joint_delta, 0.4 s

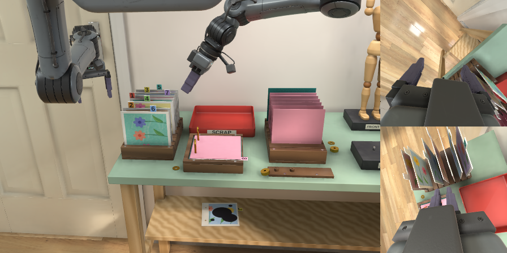R joints 52 36 -83 106 -54 -15 64, 362 -2 197, -4 53 -84, 98 -13 -14, 16. L joints -2 3 8 103 16 -102 7, 410 333 147, 0 0 -100, 50 -87 0, 94. Torso joints 532. Base. Camera -773 -166 599, 90 13 -43, 12 -99 -4

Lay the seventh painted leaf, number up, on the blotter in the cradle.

R542371459385467447432500 L500499500500500500499500
